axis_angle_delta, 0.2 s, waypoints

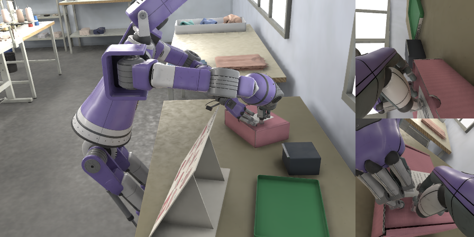R 555 15 879, 0 4 -100, 8 100 4, 0, tips 18 57 111, 21 42 64, 6 40 64, -10 38 59. L 516 25 888, 79 5 -62, -14 99 -10, 24, tips 10 -20 124, 15 -73 126, 6 -44 74, -10 -40 66. Base. Camera 246 -1370 1579, -3 90 -43, 100 1 -5

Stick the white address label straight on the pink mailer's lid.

right position: -0.2 0.5 -0.3; rotation: -0.97 0.16 0.20 0.3; thumb: 0.0 0.2 -0.2; index: 0.0 -0.1 0.1; middle: 0.0 -0.1 0.0; ring: 0.0 0.0 0.0
left position: 0.0 0.1 -1.1; rotation: -0.60 0.80 0.05 1.6; gripper: 2.3; thumb: 2.5 -0.1 0.0; index: 0.0 0.0 0.0; middle: 0.0 0.0 -0.1; ring: 0.0 0.0 0.0
base: 0.0 0.0 0.0
